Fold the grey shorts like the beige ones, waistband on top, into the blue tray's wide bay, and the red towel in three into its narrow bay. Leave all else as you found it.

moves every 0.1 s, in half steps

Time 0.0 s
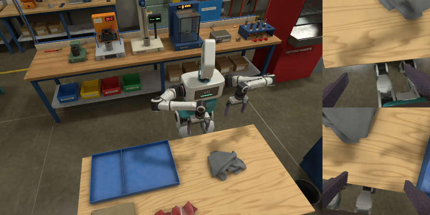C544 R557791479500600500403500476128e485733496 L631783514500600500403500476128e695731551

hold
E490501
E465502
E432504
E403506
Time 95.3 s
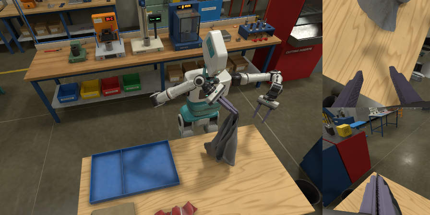C544 R597699439571548449434523429004e487708481 L669778493476594476430500572060e717739573

hold
hold
hold
hold
hold
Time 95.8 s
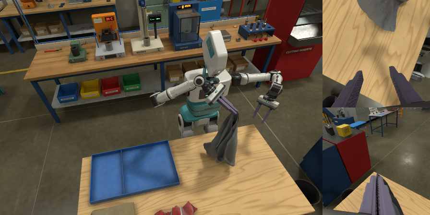C544 R597699439571548449434523429004e487708481 L669778493476594476430500572060e717739573

hold
hold
hold
hold
hold
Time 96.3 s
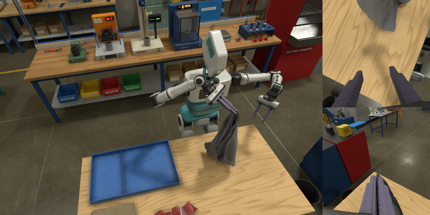C544 R597699439571548449434523429004e487708481 L669778493476594476430500572060e717739573

hold
hold
hold
hold
hold
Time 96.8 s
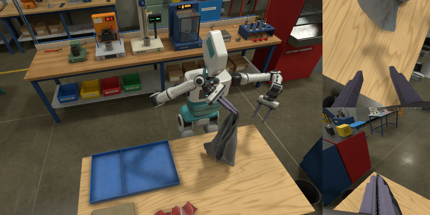C544 R597699439571548449434523429004e487708481 L669778493476594476430500572060e717739573

R497490503510508494500 L496500499497500503500
R497484505519516490500 L492500498495500505500
R496480507521518491500 L490498498494500507500
R496480507521520491500 L490498498494500507500
R497482505521520491500 L490500498492500506500
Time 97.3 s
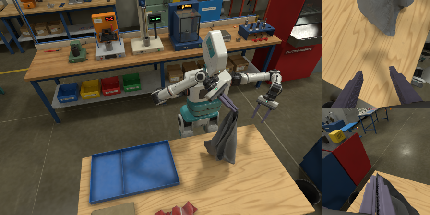C544 R596695440567551447426539445004e489704482 L667778492471591472430500572060e717740576

R497482505521518491500 L490500498492500506500
R497482505523518491500 L490500500494500507500
R497482505523518489500 L490500498494500507500
R497484505521518489500 L490500498494500509500
R494484507521520491500 L490500498494500507500
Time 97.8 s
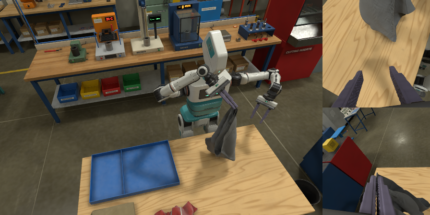C544 R595691441563557447423556468004e494699484 L664778492465587466430500572060e717740581

R494484507521520491500 L490500498492500506500
R497486505521518491500 L490500498492500506500
R497488503523518491500 L490500498494500507500
R497488505523518491500 L488500497494500507500
R497486505521518489500 L490500498494500507500
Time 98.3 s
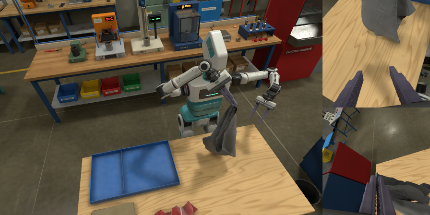C544 R594687443559563449425566495004e498694486 L661778491460583461430500572060e716741585

R497488505521520489500 L490498500494500507500
R495490505521520491500 L490498498492500506500
R497490505521518491500 L490500498492500506500
R497492505519520488500 L490500498494500507500
R497492505517522488500 L490500498494500507500
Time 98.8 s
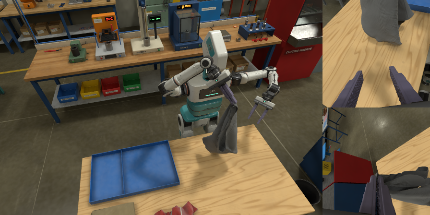C544 R593685444555567450434572522004e501691487 L659778490455578456430500572060e715741589

R495490505517522490500 L490500498494500507500
R497490505517522490500 L490500500494500507500
R497492505517524488500 L490500498494500507500
R495492505517524488500 L490500498494500507500
R495490505517522488500 L488500497494500507500
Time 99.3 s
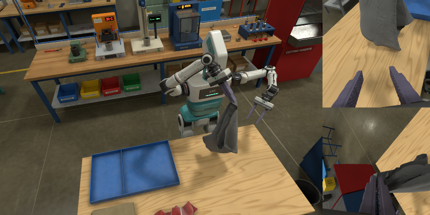C544 R592683445552570450449572547004e504688489 L656778490450572452430500572060e714741592

R496492507517522490500 L490500498492500506500
R497494505517522490500e505486512 L490500498492500506500
R497492505515522487500 L490498498494500507500
R497492505515522487500 L488498499494500507500
R497494505517524488500 L490500500494500507500
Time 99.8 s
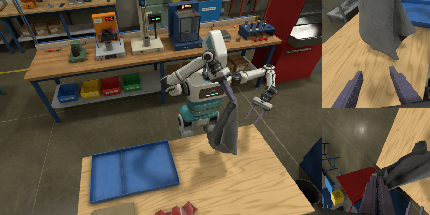C544 R591681447549572451469567567004e505685492 L653778489446566447430500572060e713741595

R497496505517524490500 L492500498494500507500
R497496505517522490500 L492500498494500507500
R495496503517522488500 L490500498493500504500
R495496503517522488500 L490500498493500504500
R497498505515522487500 L490500498494500507500
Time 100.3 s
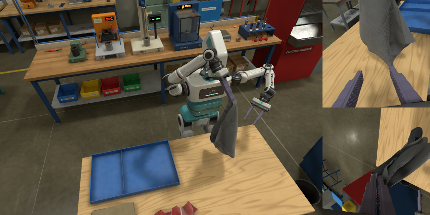C544 R590681448546575453491556582004e508683493 L650778488442559444430501572060e712741598

R497498505515522487500 L490500498494500507500
R495498503515524487500 L490500498494500507500
R497498503514524487500 L492500498494500507503
R497498503514522485500 L492500498494500507500
R495498503514522485500 L492500498495500505500
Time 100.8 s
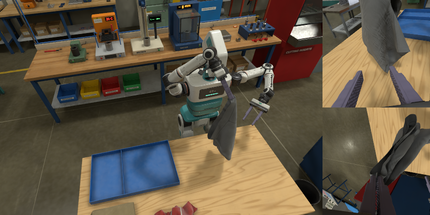C544 R589680449545576454517544588004e508682494 L648778488439552441430500572060e712741599

R496498501514524485500 L490500498495500505500
R497498503512524486500 L492500498494500507505
R497498503512522486500 L492500500494500507500
R497498503514522485500 L492500500495500505500
R495498503514524485500 L490498498495500505500
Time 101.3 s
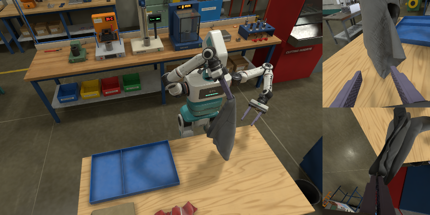C544 R588680449545576453541528587004e507682495 L646778487436546438430500572065e711741600

R496498501514524485500 L492500498494500507500
R497498503514522485500 L492500500494500507500
R497498503512522484500 L492500498494500507503
R496498501512524484500 L492498498494502507500
R496500501514524485500 L492500498493500504505
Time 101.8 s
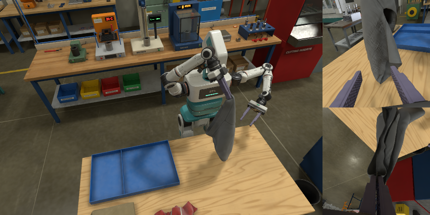C544 R587680449545576453563510577004e505682496 L643778487433538436431500572065e711742601

R498500501514522487500 L492500498495500505500
R498498501512520486500e496494509 L494500499495500505500
R500498502508514492500 L498500500
L498500501500500502500
hold
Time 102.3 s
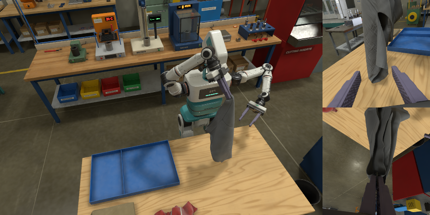C544 R587680450545576454572500569004e505681497 L642778486432534435431500572070e711742601

hold
hold
hold
hold
hold
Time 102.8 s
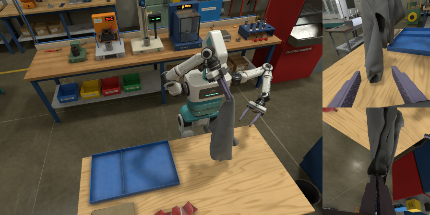C544 R587681450545577454572500569004e505681497 L642778486432534435431500572070e711742601

hold
hold
hold
hold
hold
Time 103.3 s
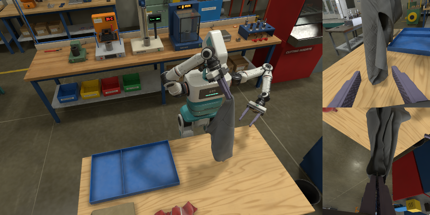C544 R587681450545577454572500569004e505681497 L642778486432534435431500572070e711742601

hold
hold
hold
hold
hold
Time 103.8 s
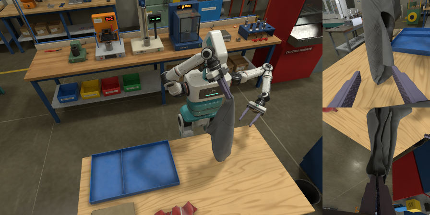C544 R587681450545577454572500569004e505681497 L642778486432534435431500572070e711742601

hold
hold
hold
hold
hold
